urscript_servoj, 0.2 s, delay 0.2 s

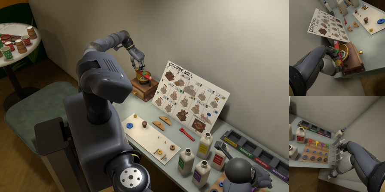R joints 91 85 -73 131 -105 78 -133, 440 -329 1140, 0 0 -100, 100 0 0, 96, tips 15 -12 123, 21 106 124, 4 106 125, -13 107 122, -28 104 102. L joints 77 77 -94 43 138 -81 -101, 438 636 966, 0 0 -100, -53 85 -1, 19, tips 16 -30 124, 24 -64 125, 6 -65 125, -10 -43 56, -22 -42 51. Torso joints 752. Base. Camera -23 -544 1939, 28 66 -70, 91 -41 -1
servoj([1.5930, 1.4827, -1.2785, 2.2834, -1.8287, 1.3586, -2.3205]) # right
rq_move(0) # right
set_thumb([0.015, -0.012, 0.123]) # right
set_index([0.021, 0.106, 0.124]) # right
set_middle([0.004, 0.106, 0.125]) # right
set_ring([-0.013, 0.107, 0.122]) # right
set_little([-0.028, 0.104, 0.102]) # right
servoj([1.3372, 1.3503, -1.6325, 0.7554, 2.4084, -1.4184, -1.7586]) # left
rq_move(205) # left
set_thumb([0.016, -0.030, 0.124]) # left
set_index([0.024, -0.064, 0.125]) # left
set_middle([0.006, -0.065, 0.125]) # left
set_ring([-0.010, -0.043, 0.056]) # left
set_little([-0.022, -0.042, 0.051]) # left
set_torso([0.752])
set_base([0.000, 0.000, 0.0000])

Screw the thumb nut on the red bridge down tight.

servoj([1.5930, 1.4852, -1.2785, 2.2836, -1.8277, 1.3570, -2.3223]) # right
servoj([1.3058, 1.5771, -1.6149, 1.1760, 2.3074, -0.9388, -1.1619]) # left
rq_move(187) # left
set_thumb([0.016, -0.027, 0.124]) # left
set_index([0.024, -0.067, 0.125]) # left
set_middle([0.006, -0.068, 0.125]) # left
set_ring([-0.011, -0.043, 0.056]) # left
set_base([0.000, 0.000, -0.0004])
